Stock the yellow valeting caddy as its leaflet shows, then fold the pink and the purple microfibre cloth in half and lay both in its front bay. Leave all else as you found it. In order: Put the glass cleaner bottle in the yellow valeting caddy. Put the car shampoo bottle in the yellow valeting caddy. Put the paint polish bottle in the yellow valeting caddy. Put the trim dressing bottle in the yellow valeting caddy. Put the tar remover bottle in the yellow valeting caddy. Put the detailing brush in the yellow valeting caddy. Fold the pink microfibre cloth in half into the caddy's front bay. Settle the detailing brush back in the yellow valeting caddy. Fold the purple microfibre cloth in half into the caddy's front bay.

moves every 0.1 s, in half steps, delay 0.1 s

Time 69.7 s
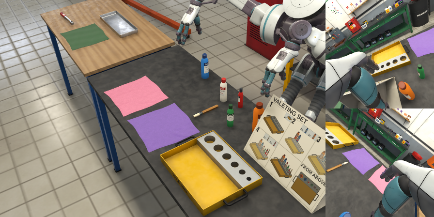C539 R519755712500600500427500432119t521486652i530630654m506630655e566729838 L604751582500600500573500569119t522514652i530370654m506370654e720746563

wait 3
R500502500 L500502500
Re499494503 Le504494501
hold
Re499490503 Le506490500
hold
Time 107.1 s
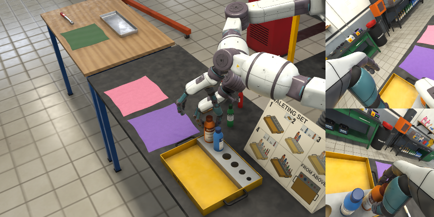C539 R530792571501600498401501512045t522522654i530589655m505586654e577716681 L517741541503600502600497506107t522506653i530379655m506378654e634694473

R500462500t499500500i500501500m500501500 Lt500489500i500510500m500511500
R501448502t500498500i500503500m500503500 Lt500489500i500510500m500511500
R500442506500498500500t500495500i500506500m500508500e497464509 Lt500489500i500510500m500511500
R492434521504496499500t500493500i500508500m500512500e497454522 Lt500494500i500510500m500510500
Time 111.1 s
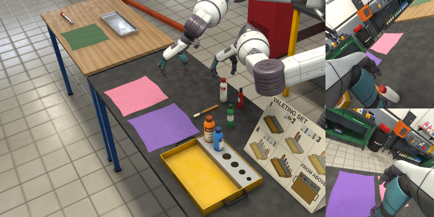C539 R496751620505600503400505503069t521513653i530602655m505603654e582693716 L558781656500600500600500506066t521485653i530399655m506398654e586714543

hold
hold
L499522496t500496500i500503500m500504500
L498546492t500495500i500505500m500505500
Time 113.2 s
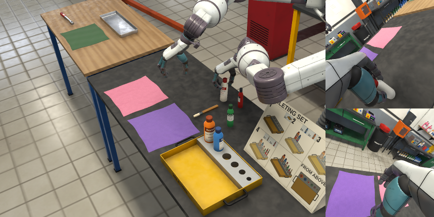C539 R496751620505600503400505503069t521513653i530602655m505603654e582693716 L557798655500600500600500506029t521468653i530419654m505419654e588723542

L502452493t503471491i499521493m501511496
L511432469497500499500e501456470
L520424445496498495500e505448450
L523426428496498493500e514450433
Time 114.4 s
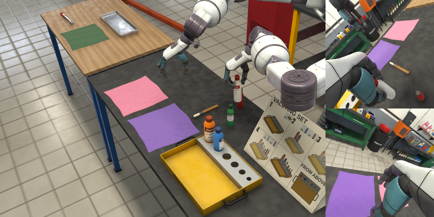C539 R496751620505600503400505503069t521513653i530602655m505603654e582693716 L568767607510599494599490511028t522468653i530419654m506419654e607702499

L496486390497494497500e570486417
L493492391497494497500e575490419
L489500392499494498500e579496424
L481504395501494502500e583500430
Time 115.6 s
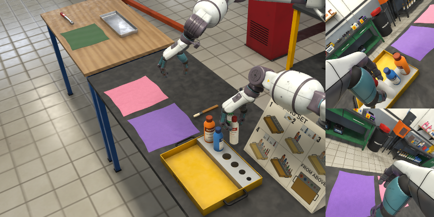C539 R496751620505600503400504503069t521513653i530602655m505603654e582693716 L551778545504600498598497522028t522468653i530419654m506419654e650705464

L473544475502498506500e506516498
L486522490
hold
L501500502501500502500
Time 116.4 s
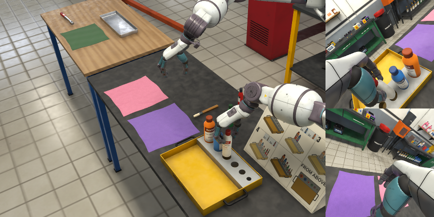C539 R496751620505600503400505503069t521513653i530602655m505603654e582693716 L546785540500600500597500523028t522468653i530419654m506419654e651707463

L498502501499500498500
L494508502500500494500
L494516502501500491500
L496522501
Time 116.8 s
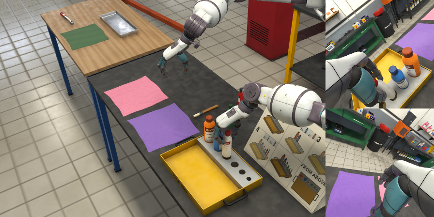C539 R496751620505600503400505503069t521513653i530602655m505603654e582693716 L546787540503600500597497523028t522468653i530419654m506419654e649708464

L498526501
L500530500
L502532499
L502534499
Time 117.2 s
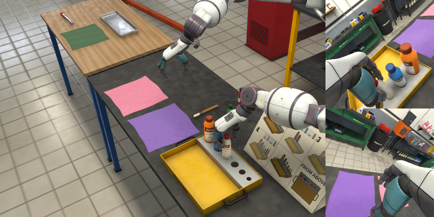C539 R496751620505600503400505503069t521513653i530602655m505603654e582693716 L545794540505600501597495523028t522468653i530419654m506419654e648710465

L502530499
L500514500
hold
hold
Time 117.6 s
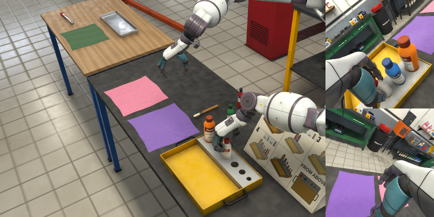C539 R496751620505600503400505503069t521513653i530602655m505603654e582693716 L545797540505600501597495523028t522468653i530419654m506419654e648712466

Lt502478494i500515496m501508498
Lt500492498i500505499m500503499
L500498500t500501500i499500500m500499500
L500496500i499500500
L500480500i500499500m500499500e499486498
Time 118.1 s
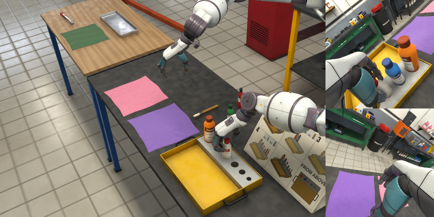C539 R496751620505600503400505503069t521513653i530602655m505603654e582693716 L546797540505600501597495523032t521470653i529418655m506418654e648712465

L500460500t500500499i500499500m500499500
L499444503500498500500t500502500i500497500m500497500
L500438506499496498500t500506500i500493500m500493500
L502428520499488498500t500508501i500490500m500490500
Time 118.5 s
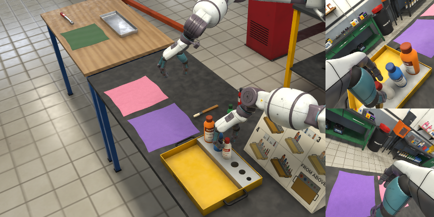C539 R496751620505600503400505503069t521513653i530602655m505603654e582693716 L546786541505600501597495524037t521472653i530415655m506415655e648708465

L505422541501482497500t500510500i500489500m500488500e468474517
L507436569501476497500i500491500m500491500e445476530
L512456589501470496500e424488545
L517480600501466496500t500502500e411500558
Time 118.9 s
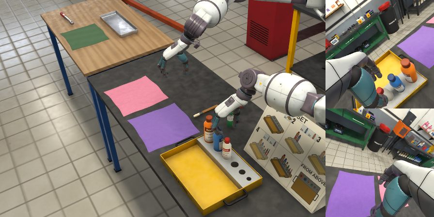C539 R496751620505600503400505503069t521513653i530602655m505603654e582693716 L547774551505600503592494538057t521481653i530404655m506403655e638704470

L520496603499466498500i500499500e406506568
L523508604498466501500e405512577
L525514603496468501500e407518584
L527520603496474501500e413522591
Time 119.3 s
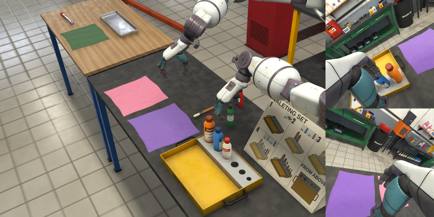C539 R495751620505600503400505503069t521513653i530602655m505603654e582693716 L552774575504600505578494562060t521482653i530402655m506402655e619706486

L528526602495480504500e420526593
L529534598495484504500e427526595
L527536592494488502500e431500593
L522532570496494501500e445474578
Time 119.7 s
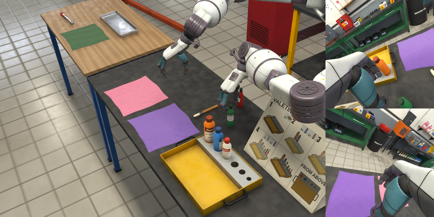C539 R496751620505600503400505503069t521513653i530602655m505603654e582693716 L557779594501600502570498571060t521482653i530402655m506402655e602710505

L516526545496496501500e463468556
L509516520e482484529
L502504506500500500500e494494508
hold
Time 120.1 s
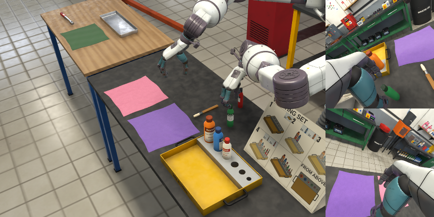C539 R496751621505600503400505503069t521513653i530602655m505603654e582693716 L559784603500600500568501573060t521482653i530402655m506402655e597706513

hold
L498520501t500498500i500502500m500502500
L497544503t500495500i500505500m500505500
L497562503t500495500i500505500m500505500
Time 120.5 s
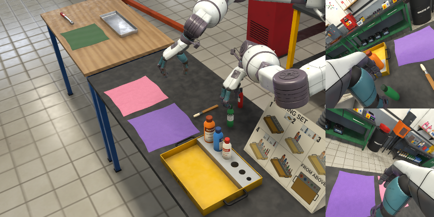C539 R496751620505600503400505503069t521513653i530602655m505603654e582693716 L559787602500600500568500573058t521482653i530403655m506403655e597709514

L496562499t500495500i500505500m500505500e500530506
L499554498t500496500i500506500m500505500e502522506
L502538499t500496500i500506500m500505500e501518504
L503520501t500497500i500506500m500505500
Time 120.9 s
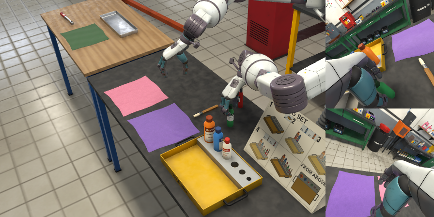C539 R495751620505600503400505503069t521513653i530602655m505603654e582693716 L558799603500600500568500573046t521476653i530410655m506410655e597714515

Lt500496500i500506500m500505500
L498498501t500496500i500506500m500505500
Lt500496500i500506500m500505500
Lt500496500i500506500m500505500
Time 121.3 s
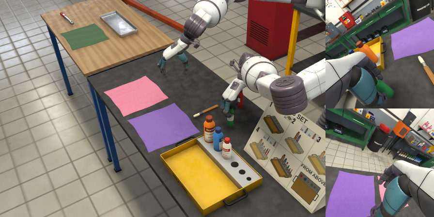C539 R495751620505600503400505503069t521513653i530602655m505603654e582693716 L558801603500600500568500573035t522472653i530417655m506416655e597715515

Lt500496500i500506500m500505500
Lt500496500i500506500m500505500
Lt500495500i500504500m500505500
Lt500501500i500501499m500505500
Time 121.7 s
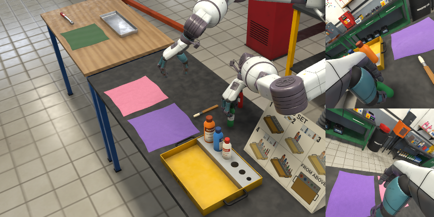C539 R496751620505600503400505503069t521513653i530602655m505603654e582693716 L559801603500600500568500573025t522469654i530424655m506422655e597715515

Lt501489497i500508497m500503498
Lt502478494i500515495m501506497
L500498500t502476494
L500480500m501507497
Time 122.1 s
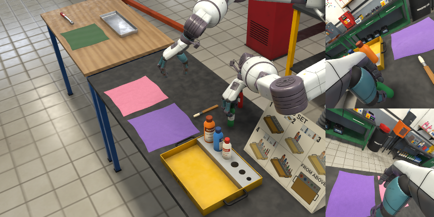C539 R496751620505600503400505503069t521513653i530602655m505603654e582693716 L559801603500600500568500573022t522467653i530426655m506423654e597715515

L502462493i499514495
L509456470t501478494i499515495m500508497e516470464
L519458441t501476493i499516494m500509496e531466440
L522460417t502473492i499518494m500510496e546468420
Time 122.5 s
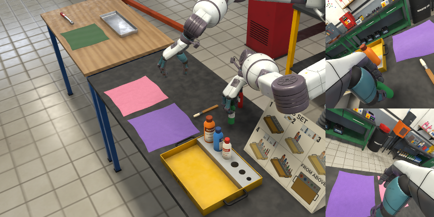C539 R495751621505600503400505503069t521513653i530602655m505603654e582693716 L561792596500600500568500573022t522466653i531426655m506423655e601710508

L522466405t503470490i499519492e558470412
L520474399m501511495e568474409
L516476398e575476411
L511482398i498519493e578480416
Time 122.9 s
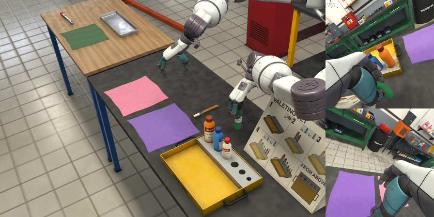C539 R496751620505600503400505503069t521513653i530602655m505603654e582693716 L565786578500600500568500573021t521466653i531426654m505423654e615704489

L505486398e582482421
L499488398e584484429
L492492397e584486435
L484498398e581492445
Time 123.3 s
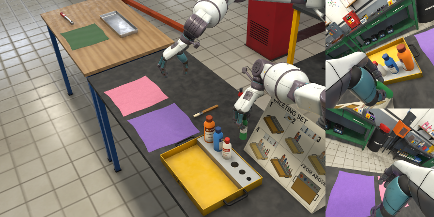C539 R496751620505600503400504503069t521513653i530602655m505603654e582693716 L566783553500600500568500573021t522465653i530426655m505423654e634700473

L474504399e571498454
L459508406e557498467
L452516417e538502480
L456516441
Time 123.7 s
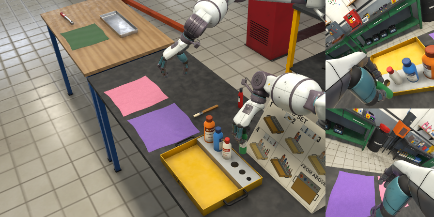C539 R496751620505600503400504503069t521513653i530602655m505603654e582693716 L558785532501600500568499573021t522465653i530426655m505423654e646700465

L466520465
L481512485
hold
hold
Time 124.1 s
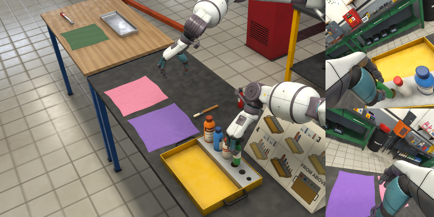C539 R495751620505600503400505503069t521513653i530602655m505603654e582693716 L553788527501600500568499573021t522465653i530426655m505423654e647701465

hold
hold
hold
L492508501502500499500
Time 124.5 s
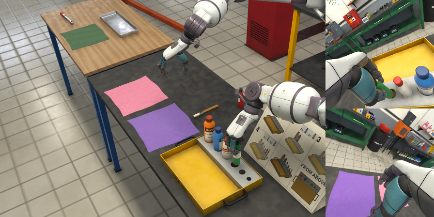C539 R496751620505600503400505503069t521513653i530602655m505603654e582693716 L554788527500600500568500573021t522465653i530426655m505423654e647701465

L486516502504500499500
L490520501
L496520499
L500524500
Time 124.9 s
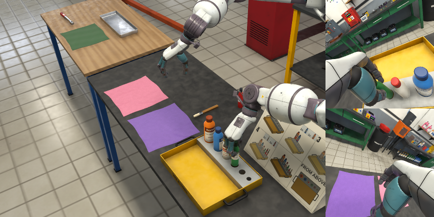C539 R495751620505600503400505503069t521513653i530602655m505603654e582693716 L552792527501600502568498573021t522465653i530426655m505423654e645703466

L501530502
L500534500e491508505
L500532500e491506505
L500520500
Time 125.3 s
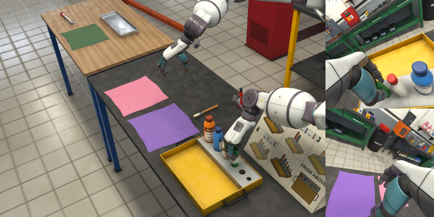C539 R496751620505600503400505503069t521513653i530602655m505603654e582693716 L552798527501600502568498573021t522465653i530426655m505423654e644705467

L500506500
hold
hold
Lt502478494i499515495m501509497
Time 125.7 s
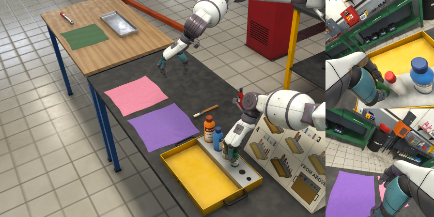C539 R496751620505600503400505503069t521513653i530602655m505603654e582693716 L552800528501600502568498573021t522465653i530426655m505423654e644705467

L500498500501500497500t501492498i500505498m500503499
Lt500501500i500499500m500499500
L500494500
L500478500i500499500m500499500
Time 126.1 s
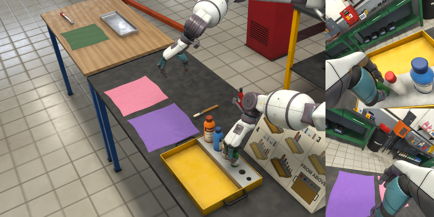C539 R495751620505600503400505503069t521513653i530602655m505603654e582693716 L552799528502600502568497573025t521468653i530424655m505421655e644705467

L500460500t500500499
L499446503t500502500i500497500m500497500
L500440506t500506500i500491500m500493499e505476496
L507436529500502500500t500509500i500487499m501489499e496472501
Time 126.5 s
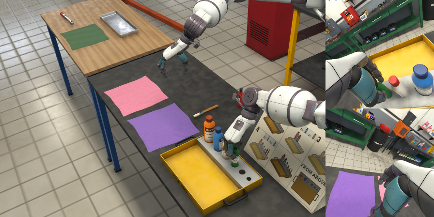C539 R496751620505600503400505503069t521513653i530602655m505603654e582693716 L552790528501600503568497573028t521469653i530422655m505419655e646701466

L511432555502504499500t500510500i500486500m501489500e482474510
L515444579501506497500t500510500i500488500m500490500e466480519
L519462593501508497500i500492500m500493500e453486530
L521478600501510497500t500503500e445490537
